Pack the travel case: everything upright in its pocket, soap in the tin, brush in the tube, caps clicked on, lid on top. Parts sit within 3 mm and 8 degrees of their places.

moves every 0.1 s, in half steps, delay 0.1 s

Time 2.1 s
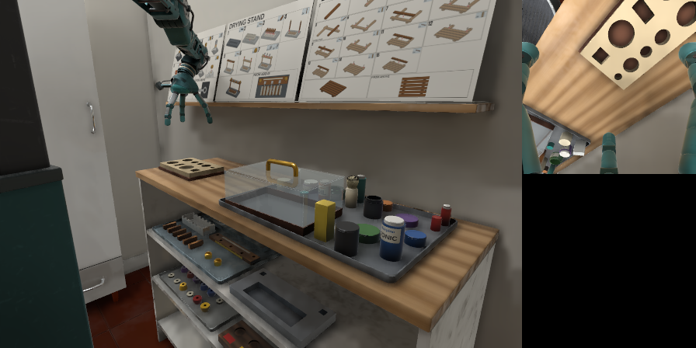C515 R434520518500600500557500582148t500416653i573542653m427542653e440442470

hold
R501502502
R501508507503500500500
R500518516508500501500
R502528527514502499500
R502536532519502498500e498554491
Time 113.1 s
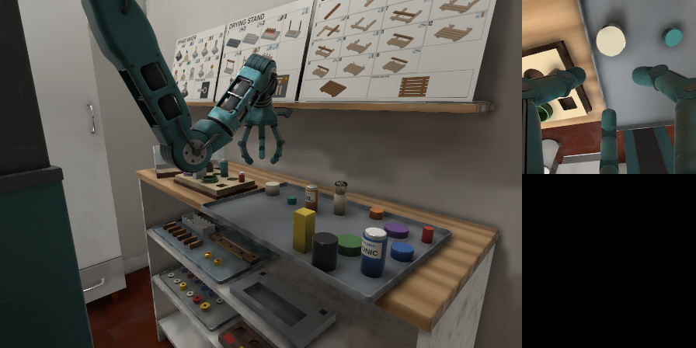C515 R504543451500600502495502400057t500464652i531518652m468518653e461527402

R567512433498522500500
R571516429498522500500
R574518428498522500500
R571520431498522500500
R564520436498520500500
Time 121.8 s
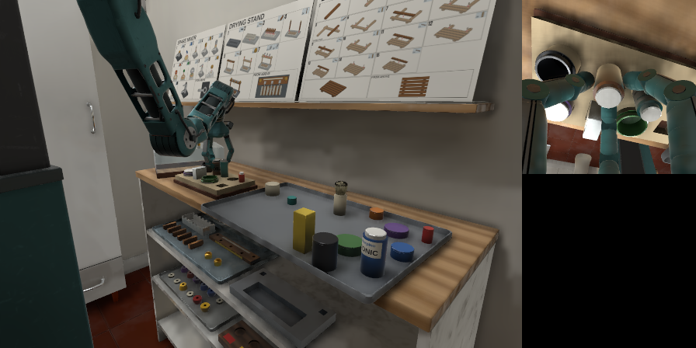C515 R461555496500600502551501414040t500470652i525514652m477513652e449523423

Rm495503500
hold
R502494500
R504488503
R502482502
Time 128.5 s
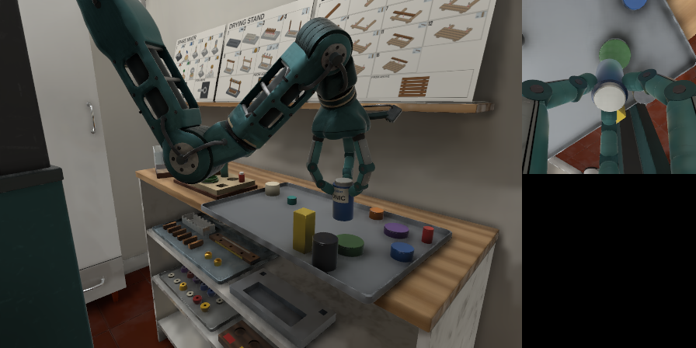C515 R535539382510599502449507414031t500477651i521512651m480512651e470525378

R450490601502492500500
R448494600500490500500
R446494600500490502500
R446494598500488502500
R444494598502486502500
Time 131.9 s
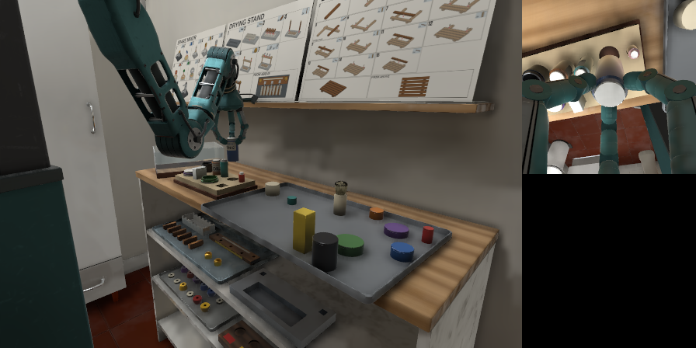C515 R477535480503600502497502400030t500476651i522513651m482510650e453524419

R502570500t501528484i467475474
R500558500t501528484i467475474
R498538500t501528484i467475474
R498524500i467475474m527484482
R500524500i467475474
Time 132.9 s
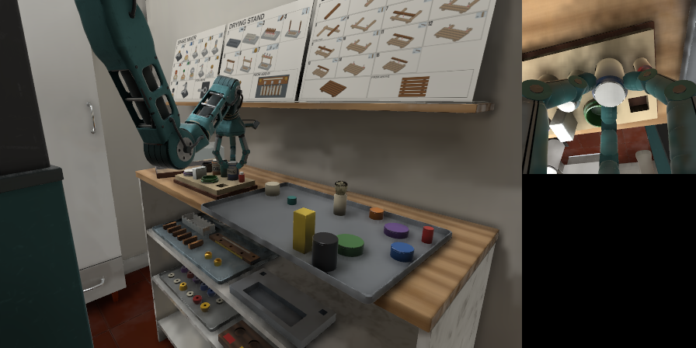C515 R477552480500600501500501400031t500476652i522513651m481511650e449528412

Rt500515494i482486490m514491493
Rt500499500i499500500m501500500
Ri501500500m499500500
Rt500499500i501501500m499501500
R502502502t500499500i501501500m499501500
Rt500498500i501501500m498501500
Rt500491500i508504500m490506501
Rt500485500i512507500m482510501
Rt500482501i516509501m481511501
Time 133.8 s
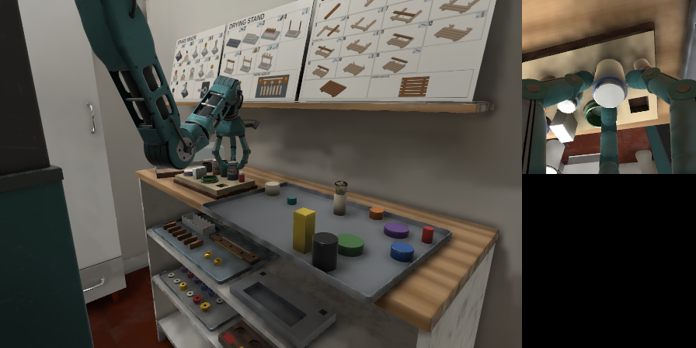C515 R477553480500600501500501400046t500468652i528516652m475515652e449528412

Rt500486500
Rt500492500i507504500
hold
hold
hold
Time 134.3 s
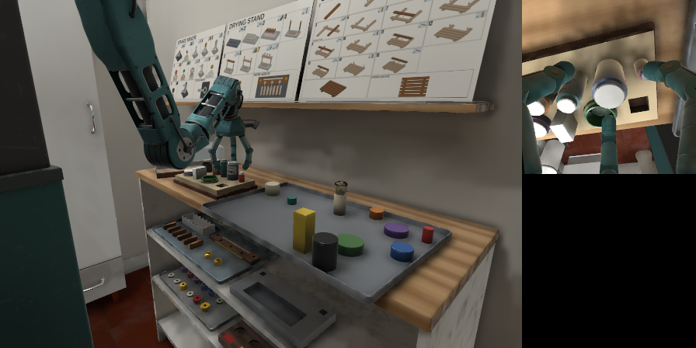C515 R477553480500600501500501400080t500451652i542524652m458524652e449528412

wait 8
R500496500
R500490500
R507486495500504500500
R519484485500512500500
R532482467500520500500
R546478447500528500500
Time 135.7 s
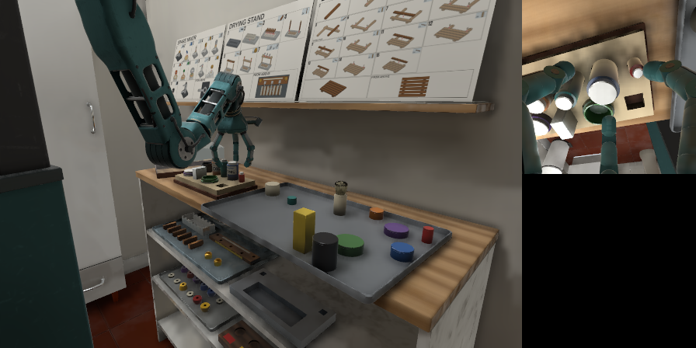C515 R480549477500600501492501400080t500451652i542524652m458524652e451527411

R552478426498536500500
R551482409498540500500
R546486399498538498500
R542488392498538498500
R540492389496538497500
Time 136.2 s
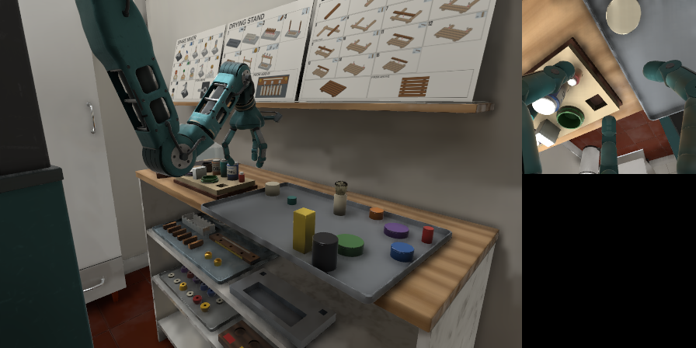C515 R493544454501600501460501409080t500451652i542524652m458524652e451530401

R538496391496538499500
R536496389496538499500
R536496389496536497500
R536498389496536497500
R536498389496536497500
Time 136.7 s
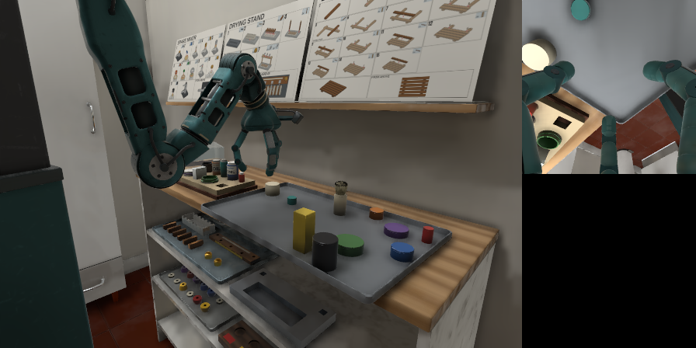C515 R502543425502600499432501427080t500451652i542524652m458524652e447532391

R536500389496538497500
R536500389496538497500
R538502389496538497500
R538504389496538497500
R538508391496538497500
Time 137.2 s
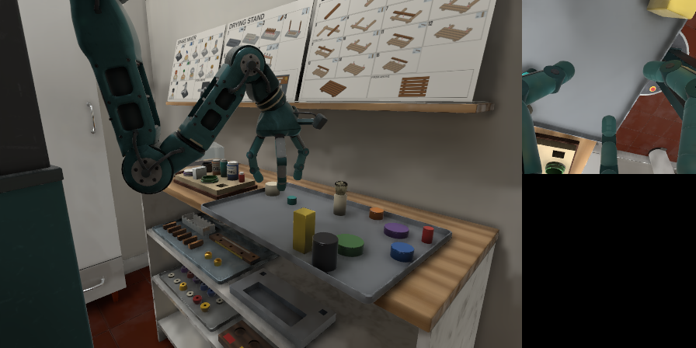C515 R512543396503600497411501454080t500451652i542524652m458524652e447532386

R537512397498536498500
R532514412498530498500
R526512435496522497500
R515508460496514497500
R507504483
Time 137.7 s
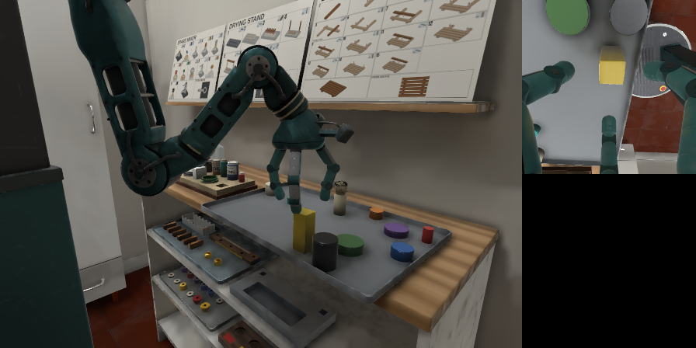C515 R519546376504600495403503477080t500451652i542524652m458524652e450532382

hold
hold
hold
R502516500t500506500i495497500m505497500
R502532500t500511500i490494500m510494500
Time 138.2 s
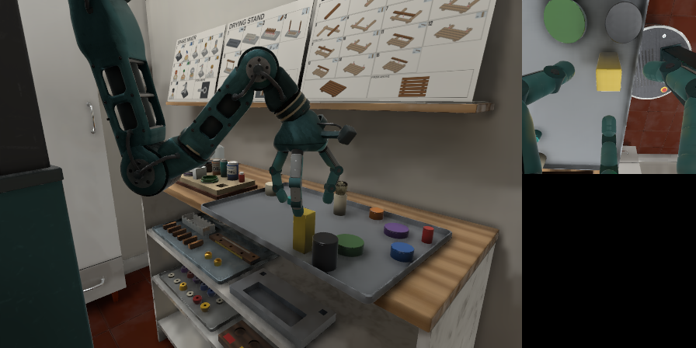C515 R519547376504600495403503477079t500452652i541524652m459524652e449532382

R500538502500498500500t500512500i490494500m510494500
R498532502t500512500i490494500m510494500
R500524500t500512500i490494500m510494500
R500520500t500512500i490494500m510494500
Rt500511500i490494500m510494500
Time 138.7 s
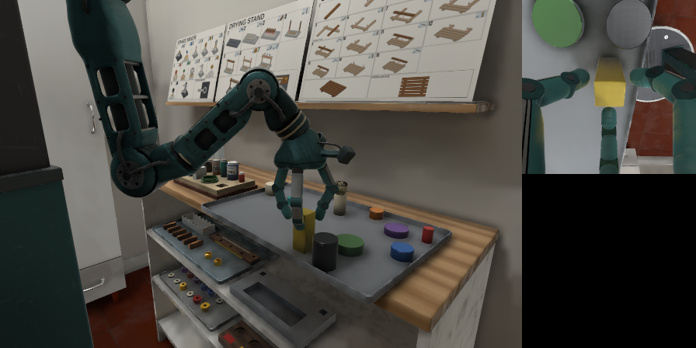C515 R519555376504600495403503476042t500472652i526515652m474515652e444533383

Rt500503499i496497499m504498499
Rt500512494i484490492m516491492
Rt500523488i471483482m527485483
Rt500529484i466480475m531482477
R500498502m525485482
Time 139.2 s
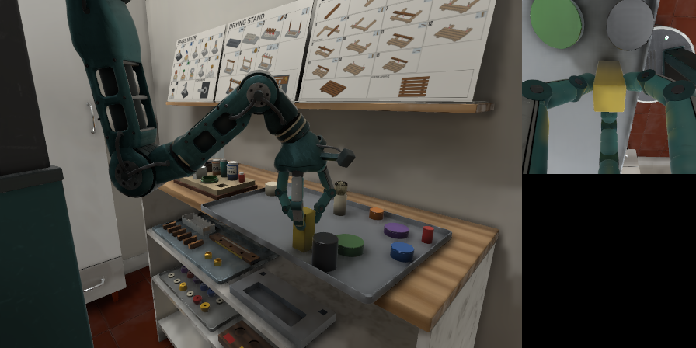C515 R519556376504600495403503476025t500477651i521512651m486508648e444533383

R496486511500494500500t500523489i472484483m518489489
R492470525500488500500t500519491i476486486m514492492
R484454542502478500500i476485486
R480444557502470502500i476485486
R476448567502466502500t500521490i475484484m516490490
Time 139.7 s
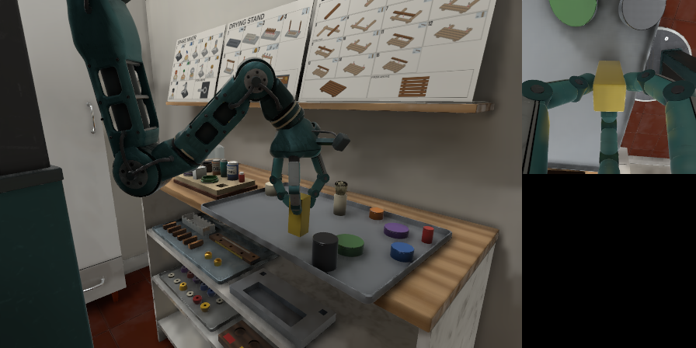C515 R516547384505600496407503463025t500477651i521512651m486508648e447532384

R473460572502464502500t500524488i471482481m520488487
R473474574501462504500t500526485i468480477m523487484
R472482576501462504500t500528485i467479476m524486483
R470488576504462503500i467479476
R469492574504462503500i467479476
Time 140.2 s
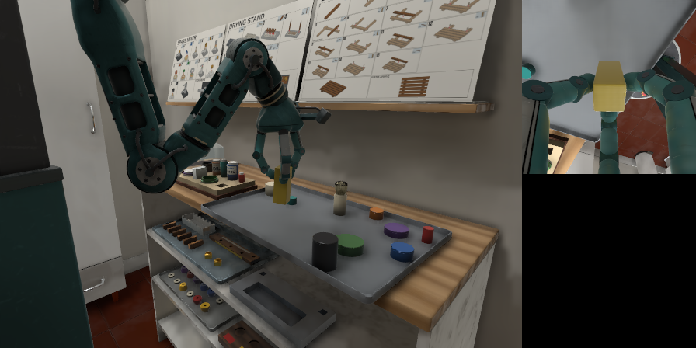C515 R509540403504600498425502434025t500478651i520512651m487508648e450532387

R467496571504462503500i467479476
R467496573504462503500i468479476
R463496573504462501500i468479476
R461496572504462501500i468478476
R457498572504464501500i468478476
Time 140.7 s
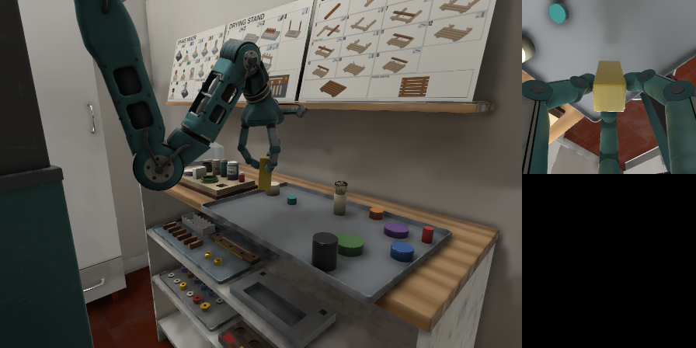C515 R500539422503600501451502413025t500478651i521512651m487508648e449532390

R455496571504464501500i468478476m523486483
R453496571504462499500i468478476m523486483
R451494571505462497500i468478476
R447494572505462497500i468478476
R443494569505464497500i468478476
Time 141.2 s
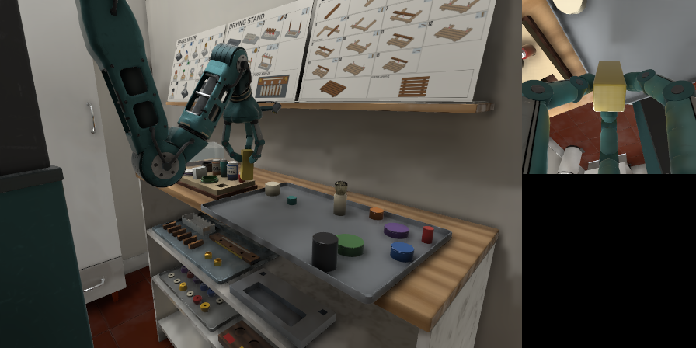C515 R487538441504600505483505402025t500478651i521512651m487508648e448532395

R443492567505464497500i468477476
R444488565505464497500i468477476m523486484
R446484562502464498500i468477476m523486484
R450484552500466498500t501527484i468477475m523486483
R462486540500474498500i469477475m523486483
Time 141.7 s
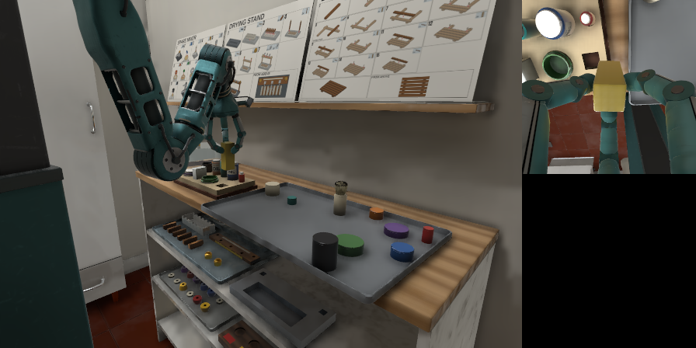C515 R473535457506600508515507401025t500478651i520512651m487508648e448530403

R473490526500484500500t501525486i471478478m520487486
R487492514500492500500t501520490i478481485m513491492
R495496503t501519491i478481486m513491493
Ri478481485m513491492
Ri478481485m513491492
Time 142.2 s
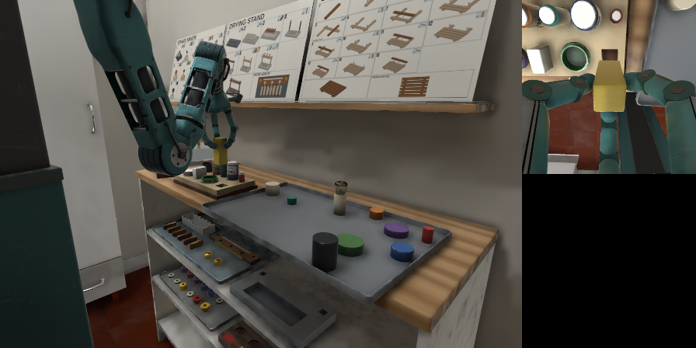C515 R469533461506600508523507403025t500477651i521512651m486508649e448529406

R502506500502500502500t501520490i478481485m514491492
R509530504500498514500t501520490i478481485m513491492
R517556505498494522500t501520490i478481485m513491492
R516572503499496518500t501520490i478481485m513491492
R506572501t501523488i475479482m517489489
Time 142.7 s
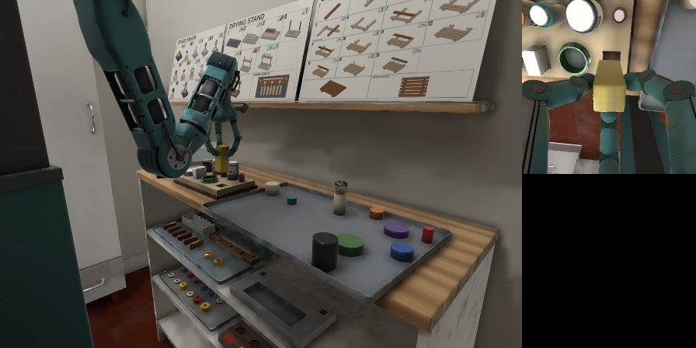C515 R472543462494600507524509403025t500477651i521512651m486508649e448530402

R498548500t501526486i471477479m520487487
R498522500t501528484i468476475m523486484
R504506501t501526486i471477478m520487487
R508502499t501521490i478480485m513491493
R506502499501500496500t501522489i477479483m514490491
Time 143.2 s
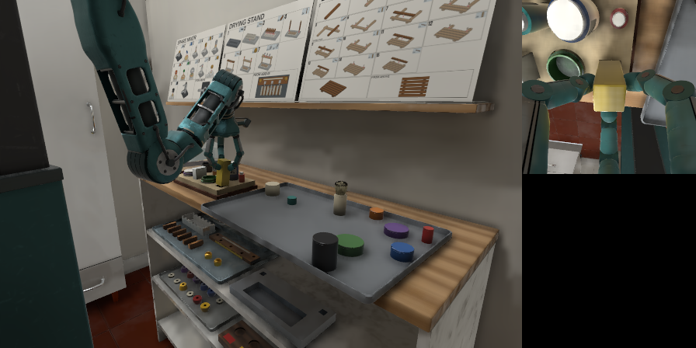C515 R472549462494600508524509403025t500477651i521512651m486508649e446531398

R500502500499500492500t501525487i473478480m517488489
R494506501498500487500t501527484i470476476m521487485
R490508500499500486500t501529483i469475474m522486484
R488510498499500484500i469475475m522486485
R490512498500500486500t501528484i469475475m521486485
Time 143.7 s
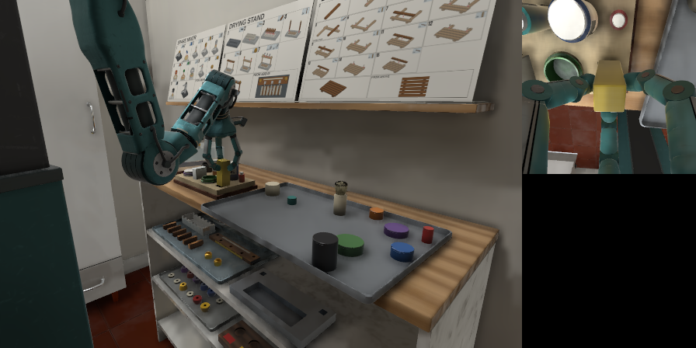C515 R471550462504600508525506403025t500478651i520512651m486508648e442532396

R494514499499500492500t501528484i469475475m521486485
R496518499i469475475m521486485
R496522499t501528484i469475475m520487486
R498526500t500527485i467481477m525486482
R498528500
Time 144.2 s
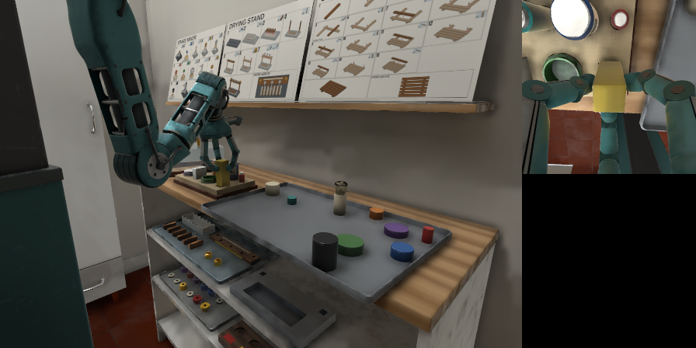C515 R470551462509599509526507404024t500478651i520512650m487508647e441532394

hold
hold
hold
R498512500
R498498500
R500490500
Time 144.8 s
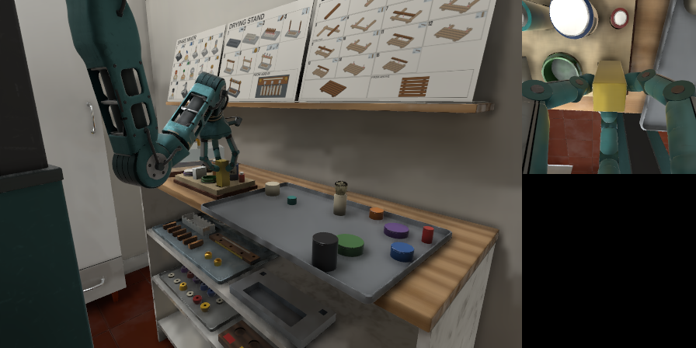C515 R470551462509599508526506403023t500478651i520512651m488507647e441533394

R500484500
R500484498t500522489i472484483m518490489
R498488498t500519491i476486486m514492492
hold
hold
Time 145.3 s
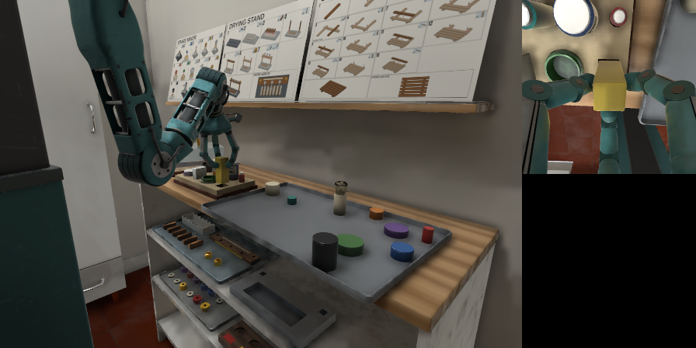C515 R470548461508599508526505403024t500477651i521512651m488507647e442532396

hold
hold
R506502499501500516500
R513504498501502529500
R513504498502502523500
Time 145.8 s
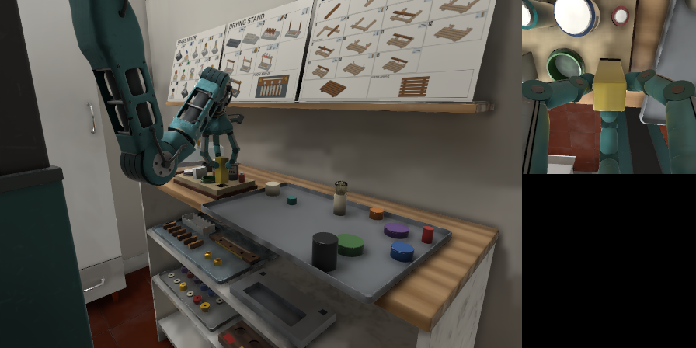C515 R470548461498600508524508403024t500477651i521512651m488507647e444532398

R506504501
R500506500
R498506500
R502504498
R508502499
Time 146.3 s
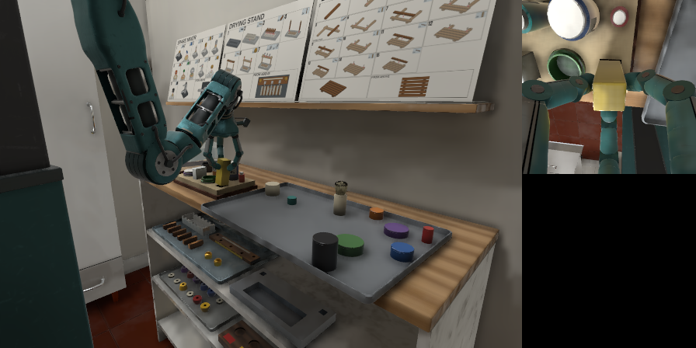C515 R471550461494599509524510403024t500477651i521512651m488507647e445532397

R506502499500500498500
R500502500499500494500
R492504501498500487500
R487506502499500486500
R487508502500500486500t500521490i474485485m517490489
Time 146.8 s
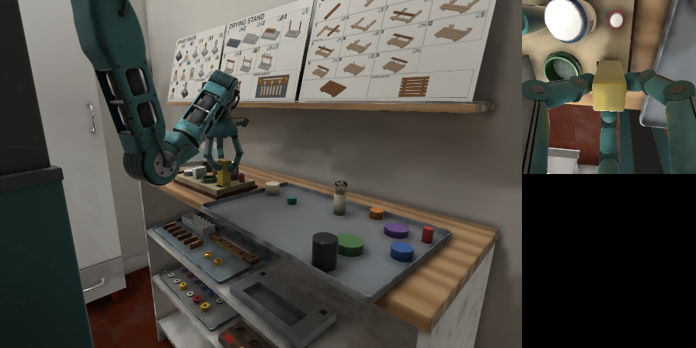C515 R471550461501600508524507403024t500477651i521512651m488507647e443532396

R488510500500500486500t500523488i471483481m520488486
R492512499t500526486i468482478m523486483
R494516499t500527485i467481477m524486482
R496522499
R498524500
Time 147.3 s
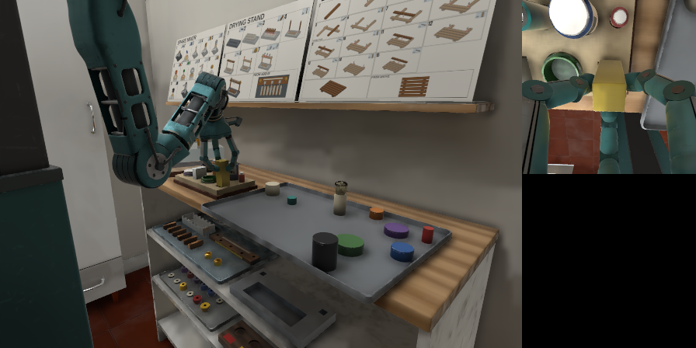C515 R470551462509599509525507403023t500478651i520512651m488507646e440533393

R498524500i467481477m523487484
hold
hold
R498510500
R498498500
R500490502
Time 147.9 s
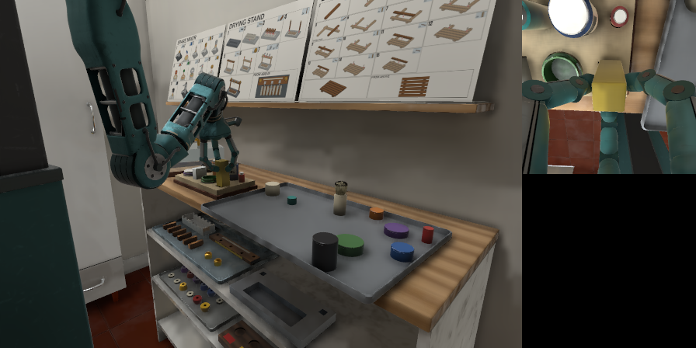C515 R469551461509599509525507403023t500478651i520512651m489506646e440533394

R500482502
R500482498t500522489i472484483m517490489
R500490498t500519491i476486486m513492492
R500496500
hold
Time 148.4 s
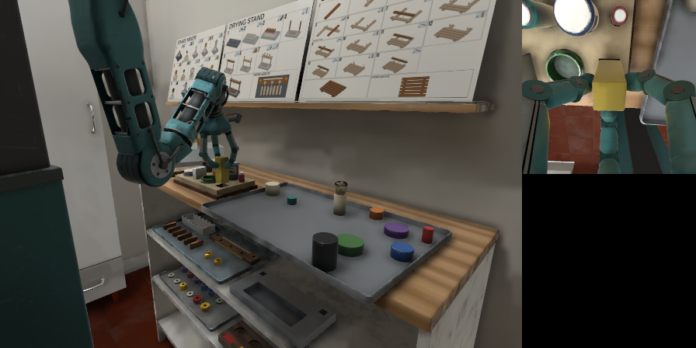C515 R469548461508599508525506403023t500477651i521512651m489507647e442532396

hold
hold
R502500498501500508500
R507502497501502516500
R511504498502504521500
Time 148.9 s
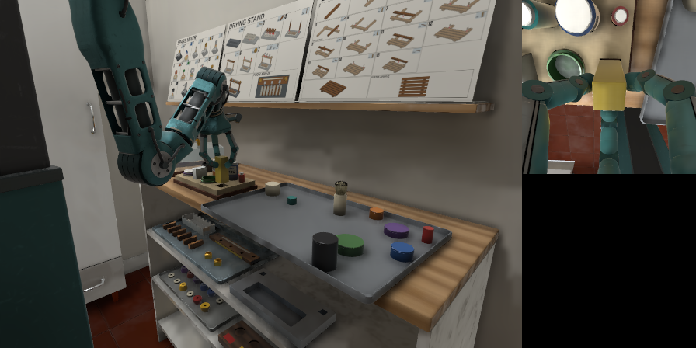C515 R469548461504600508524507403023t500477651i521512651m489507647e443532396

R510504500502504521500
R506504501502502514500
R502504500
R498506500
R500506498
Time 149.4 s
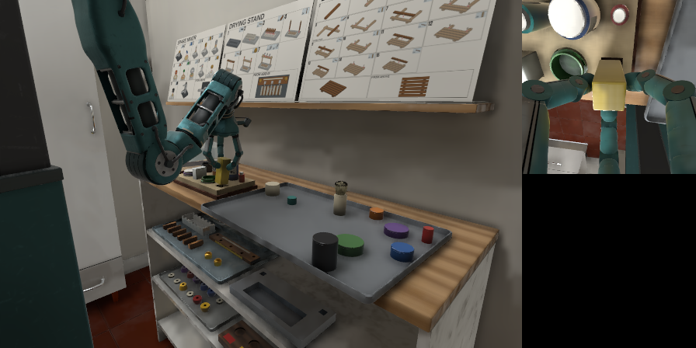C515 R471549461492599510521511403023t500477651i521512651m489507647e445532397

R504504499
R508502499
R506502501501500496500
R500502500499500492500
R492504501500500488500
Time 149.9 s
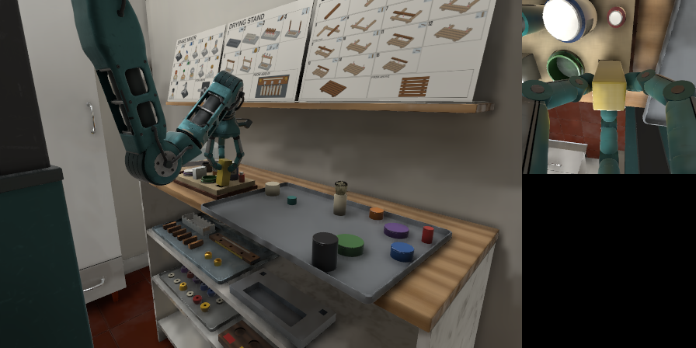C515 R472550461494599510522511403023t500477651i521512651m489507647e444532396

R490504500501500484500
R488508500499500484500
R487510502499500486500
R491512503
R496512501
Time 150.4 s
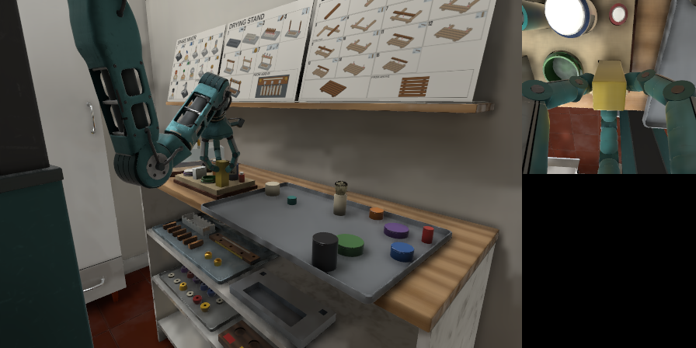C515 R469552461506599509523507403023t500477651i521512651m489507647e440533393

R500512500
R500512500
hold
hold
hold
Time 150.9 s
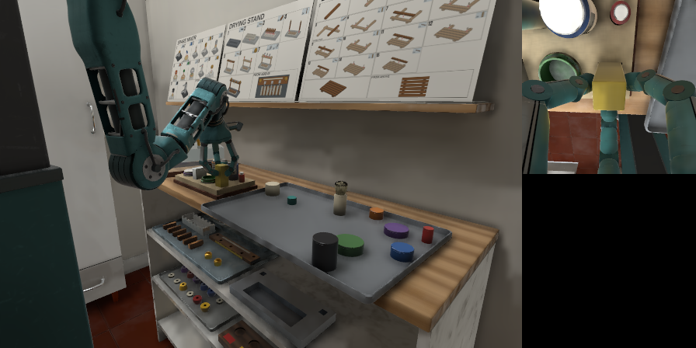C515 R469554461506599509523507403023t500477651i521512651m489507647e439533392

Rt500510496i487492494m507496496
Rt500499500i499500500m501500500
Ri501500500m499500500
Rt500499500i501501500m499501500
Rt500499500i501501500m498501500
Rt500498499i502501499m498501500
Rt500490500i508504500m488507503
Rt500485500i513507500m481511504
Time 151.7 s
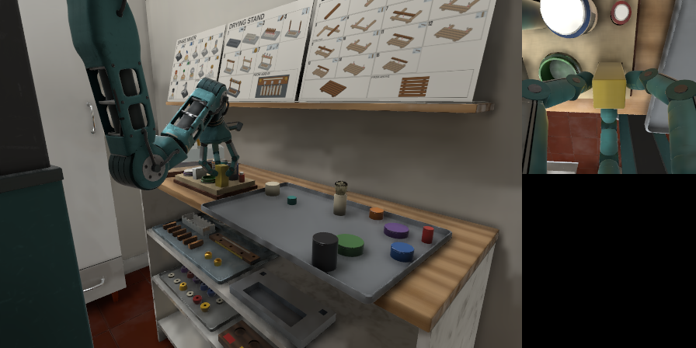C515 R469554461506599509523507403031t500473651i524514651m486508647e439533392

Rt500482501i516509501m477513504
Rt500482501i517510501m478513503
Ri512507500m484509501
Rt500493500
hold
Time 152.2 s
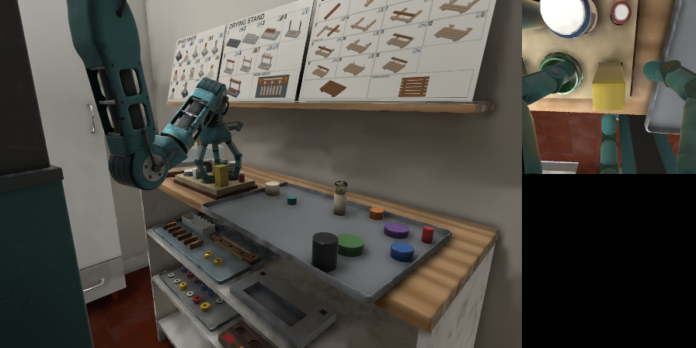C515 R469554461506599509523507403085t500449653i544526652m457525652e439533392

Rm498501500
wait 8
R500498500
R500492500
R506484499
R517478497
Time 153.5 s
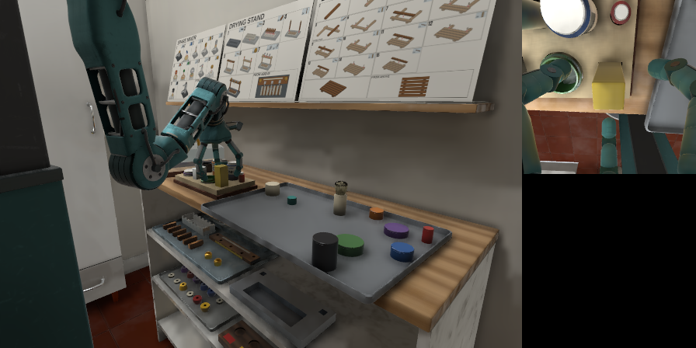C515 R469553461506599509523507403089t500448652i546527652m455526652e440533393

R534474494498498502500
R553470489495498503500
R571478488495498503500
R587494491495498503500
R592514496493498505500
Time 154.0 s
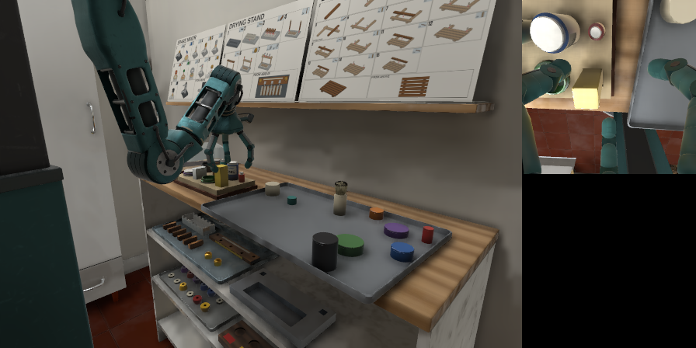C515 R482547459504600507524506403089t500448652i546527652m455526652e450531400

R594528498493498505500
R586536499493500503500
R577540499494500501500
R561536501496500501500
R545528500
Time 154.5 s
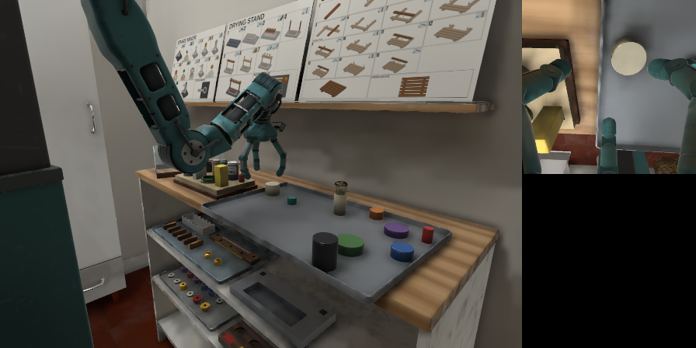C515 R504555459500600501525501403089t500448652i546527652m455526652e462526405

R526518501
R510508500
hold
hold
R500500500
